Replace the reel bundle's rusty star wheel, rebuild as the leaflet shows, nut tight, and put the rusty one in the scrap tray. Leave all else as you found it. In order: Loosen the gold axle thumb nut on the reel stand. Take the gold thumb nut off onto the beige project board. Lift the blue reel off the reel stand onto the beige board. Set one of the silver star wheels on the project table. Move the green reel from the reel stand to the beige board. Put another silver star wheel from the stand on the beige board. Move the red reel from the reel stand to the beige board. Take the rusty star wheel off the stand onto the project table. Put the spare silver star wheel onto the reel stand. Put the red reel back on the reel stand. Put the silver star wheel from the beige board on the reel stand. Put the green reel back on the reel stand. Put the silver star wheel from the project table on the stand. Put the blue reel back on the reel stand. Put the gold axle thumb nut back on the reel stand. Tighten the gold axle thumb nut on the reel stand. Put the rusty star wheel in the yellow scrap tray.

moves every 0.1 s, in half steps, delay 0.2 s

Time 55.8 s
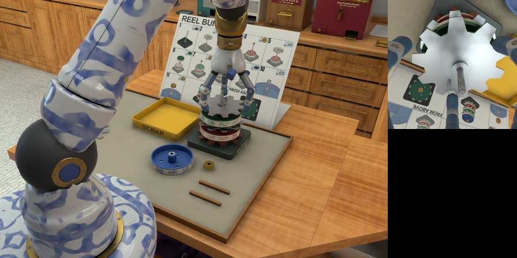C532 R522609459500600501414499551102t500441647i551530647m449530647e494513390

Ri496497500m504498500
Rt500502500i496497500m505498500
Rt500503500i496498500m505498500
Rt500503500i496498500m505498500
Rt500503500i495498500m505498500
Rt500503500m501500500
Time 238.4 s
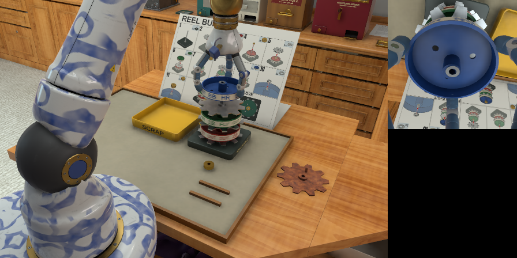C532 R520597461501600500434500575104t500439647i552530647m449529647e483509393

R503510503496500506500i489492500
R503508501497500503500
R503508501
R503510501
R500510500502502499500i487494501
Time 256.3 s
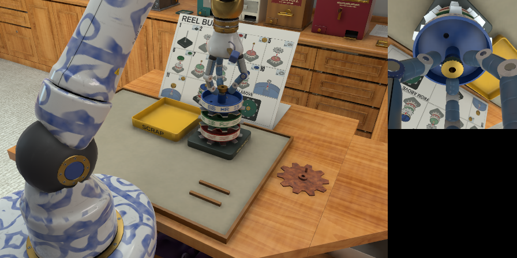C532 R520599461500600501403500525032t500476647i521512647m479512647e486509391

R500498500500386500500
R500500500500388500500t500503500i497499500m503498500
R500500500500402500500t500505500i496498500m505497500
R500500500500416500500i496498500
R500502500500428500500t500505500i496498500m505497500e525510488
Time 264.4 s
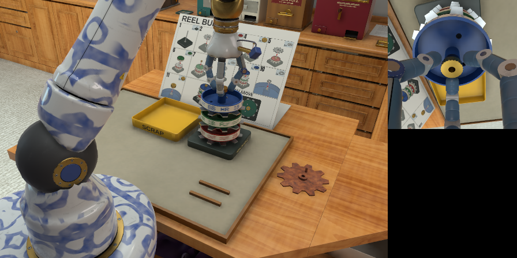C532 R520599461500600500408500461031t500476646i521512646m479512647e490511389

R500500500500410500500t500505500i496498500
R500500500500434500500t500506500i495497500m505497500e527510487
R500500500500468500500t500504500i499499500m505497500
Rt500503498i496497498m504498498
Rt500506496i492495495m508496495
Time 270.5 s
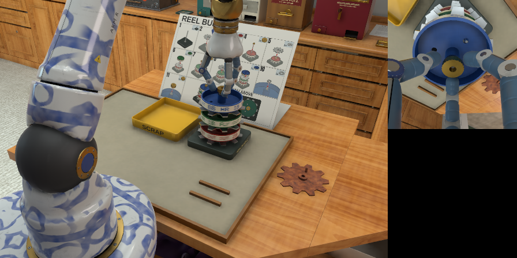C532 R520599461500600500597500477031t500476646i520512646m479512646e473509400

R502500499500392500500
R500500500500392500500
R500500500500390500500
R500500500500390500500
R500500500498392501500
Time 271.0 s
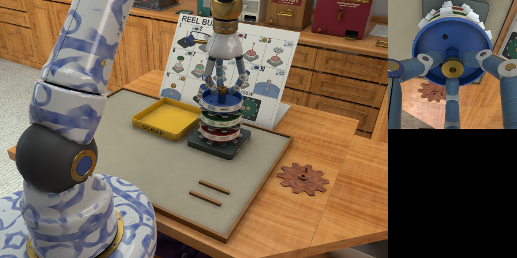C532 R520599461500600501572499570031t500476646i520512646m479512646e477509397

R500498500498392501500
R500500500501390502500
R500500500501390502500
R500500500500392500500
R500500500500392500500
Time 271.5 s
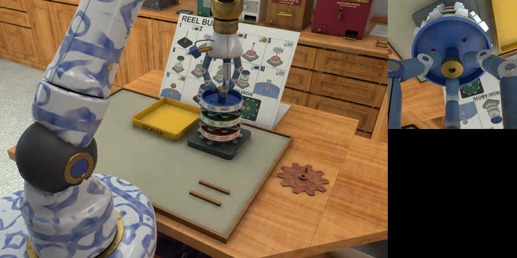C532 R520599461500600501480499598031t500476646i520512646m479512646e481509394

R499500498500390500500
R500500500500390500500
R500500500500392500500
R500500500500392500500
R499498498500390500500
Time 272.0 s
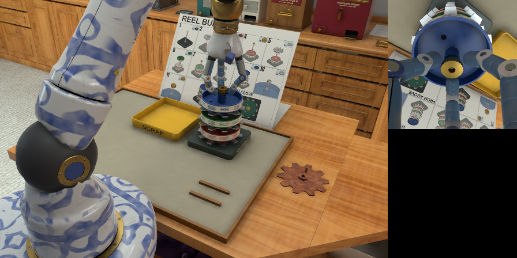C532 R520599461500600500407499536031t500476646i520512646m479512646e486510392

R500498500500390500500
R500500500500392500500t500504500i497498500m503498500
R500500500500392500500
R500500500500410500500t500504500i497498500m504498500
R500500500502452499500t500504500i497498500m504498500
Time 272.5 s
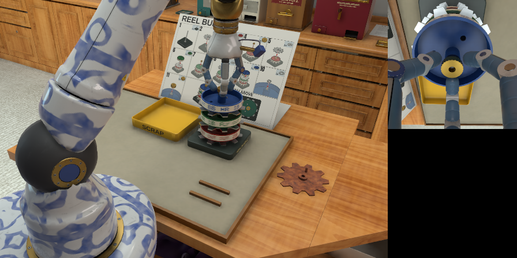C532 R520599461500600500419500441029t500478646i519511646m480511646e491511389

Rt500499500i496498500m504498500
Rt500499500i499499500m504498500
Rt500504498i496498498m503498498
R500500500500520500500t500511496i488493494m511493494
R500500500500562500500t500517492i480489488m519489488
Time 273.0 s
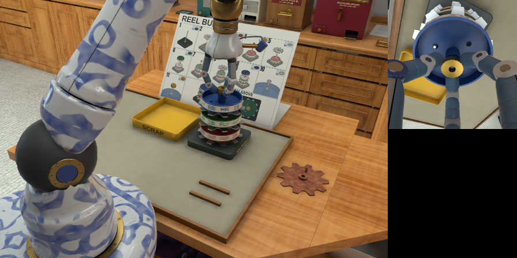C532 R520599461500600501441501419023t500479647i517510647m484509647e494512387

R500500500500596500500t500517492i479489487m520488487
R500498500500608500500
R500498500500610500500
R500498500500610500500
R500498500500610500500i479491489
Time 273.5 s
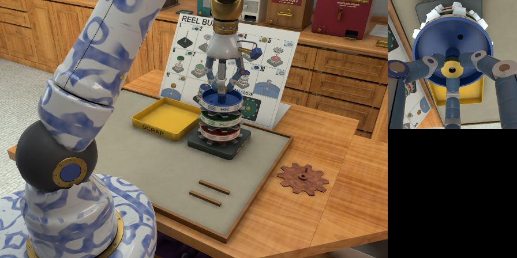C532 R520599461500600501403500475019t500482646i516508646m485509646e490511389

R500498500500608500500
R500498500500608500500
R500498500500610500500
R500498500500610500500
R500498500500610500500i479492488
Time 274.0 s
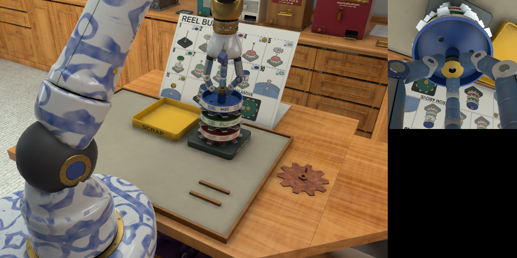C532 R520600461500600500427500568019t500482646i516508646m485509646e485509392

R500498500500608500500
R499498498500608500500
R499498498500610500500
R500496500500610500500
R500496500502610499500
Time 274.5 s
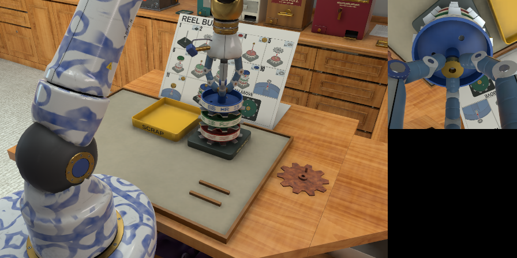C532 R520600461500600500518500598019t500483646i515509646m485509646e481509395

R500498500502610499500
R500496500500608500500
R500496500500608500500
R499496498500610500500
R499496498500610500500i479492488
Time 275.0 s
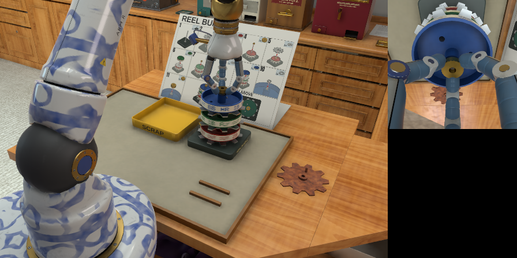C532 R520600461499600500592500538019t500483646i515509646m485509646e476509398

R499496498500610500500
R499496498500608500500
R499496498500608500500
R499496498499610498500
R499496498499610498500
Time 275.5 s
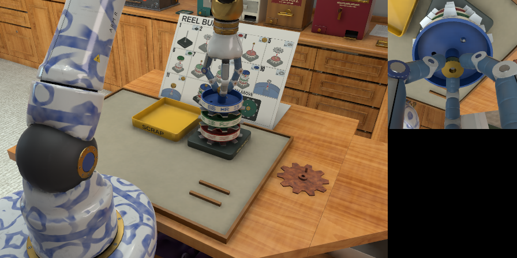C532 R520600461499600501582501443019t500483646i515509646m485509646e472509401

R499496498500610500500
R499496498500608500500i478493488
R499496498500608500500
R497496499500610500500i476496488m518484488
R497496499500610500500e475510521
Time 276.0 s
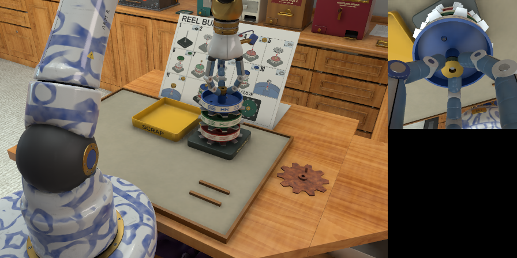C532 R520600461500600501497501400019t500483646i517507646m487512646e467511404

R499496498500590500500m513481488
R499496498500550500500m511478489e483508514
Rt500516492i478498489m510476489
Ri479500490m509475489
Ri479501490m509474488
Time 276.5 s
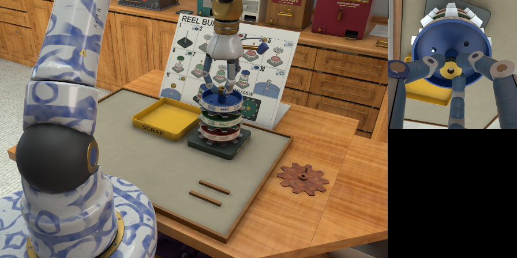C532 R520600460500600501431501427018t500482646i514505645m490516645e462513408

Rt500509496i489499495m508488494
Rt500501500i499500500m501499500
R497494503t500499500i501500500m499500500e494504506
Rt500498500i501501500m498500500
Rt500498499m497500499
Rt500498500i500502499
R498500501t500492500i506506499m490502500
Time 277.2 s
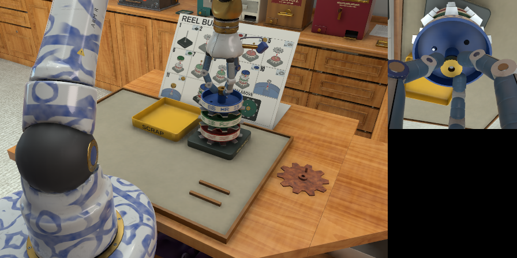C532 R520599461500600501431501427023t500480647i517506646m490517646e461513410

Rt500493500i507508499m489499501
Rt500495500i508509500m490498501
Ri504504501m494497501
Ri501501501
R500498500i499499501
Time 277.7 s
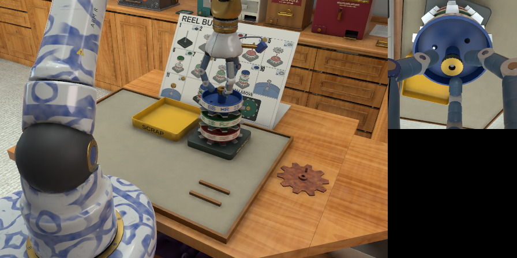C532 R520599461500600501432501427038t500472646i524513645m479516646e461513410

R500496500e496504506
hold
hold
hold
hold
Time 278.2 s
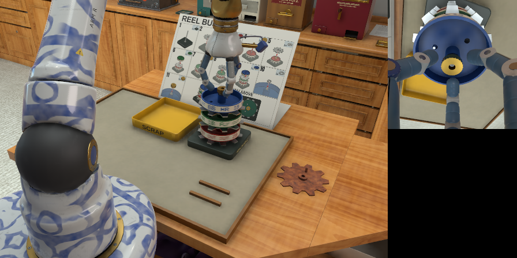C532 R520599461500600501432501427040t500472646i524514647m476514646e460514410

hold
R500490500
R501476497t500497500i503501500m497501500
R505460496500496500500t500491500i508504500m492504500
R513452489500490500500t500486500i512507500m487507500
R538470473498476501500t500483500i515509500m485509500
R561498455498460501500t500482500i516510500m484509500
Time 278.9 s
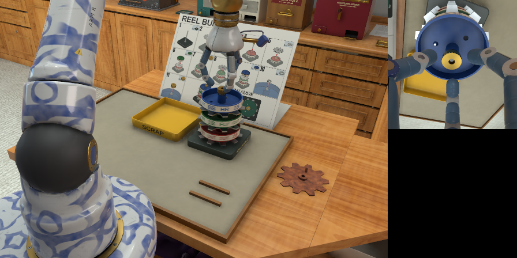C532 R520594460500600501433501426045t500469646i527515647m474515646e460512409

R578526443500448500500t500482500i517510500m483509500
R583544438500442500500t500485500i514508500m486508500
R587552436500440500500t500491500m491505500
R587554436500440500500
R587556436502440499500
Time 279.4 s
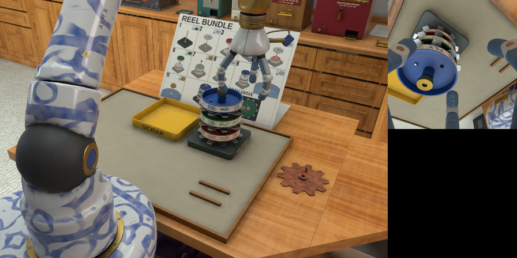C532 R536595449500600500464500407097t500443647i549528647m451528647e470512406

R585558437502440499500
R582566440500444500500
R575574444499448498500
R559578456501458497500
R543574469502470499500
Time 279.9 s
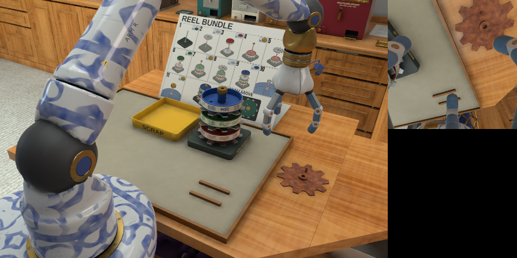C532 R559611433499600500517500402105t500439647i553530647m447530647e489519404

R524558484502484499500
R508538493501494497500
R499518498
hold
R500500500500500500500
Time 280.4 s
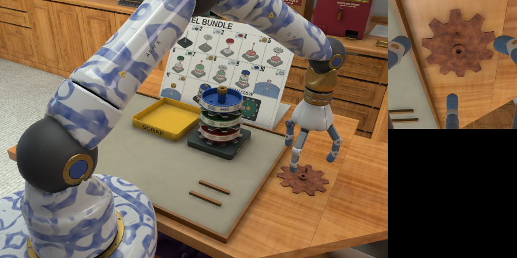C532 R569628425499600501540501408105t500439647i553531647m447530647e500527403

hold
hold
R501514502
R503530501
R503544501
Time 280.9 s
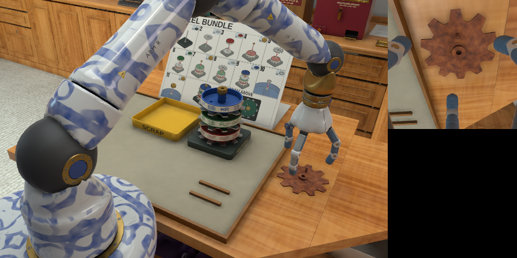C532 R569629425500600501540501408105t500439647i553531647m447530647e500528403

R500546500
R500536500
R500522500t500506500i498499500m502499500
R500512500t500508500i496498500m504498500
hold
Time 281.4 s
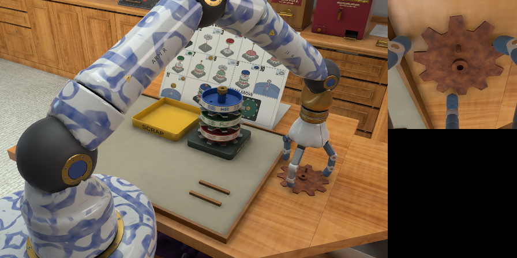C532 R569639425499600501540501408105t500439647i553530647m447530647e503533405

Rt500502500i496498500m504498500
Ri496498500m504498500
R500500500i496498500m504498500
Rt500501500i496498500m504498500
Rt500502500i496497500m504497500
Rt500503500m504497500
Rt500503500i496497500m504497500
Rt500504500i496498500m505498500
Rt500504500i495498500m505498500
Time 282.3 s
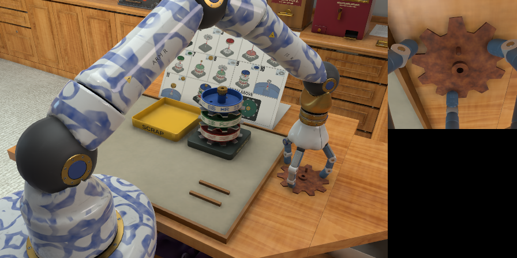C532 R569640425500600501540501408089t500448647i546526647m454526647e503533405

Rt500505500m501500500
Rt500505500i495498500
Rt500505500i499500500
Rt500505500m501500500
Rt500505500
Rt500505500
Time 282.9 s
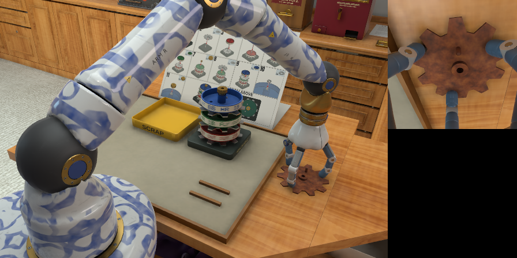C532 R569640425500600501540501408083t500456647i545526646m454526647e503533405

Rt500505500
Rt500505500
Rt500505500
Rt500505500
Rt500505500
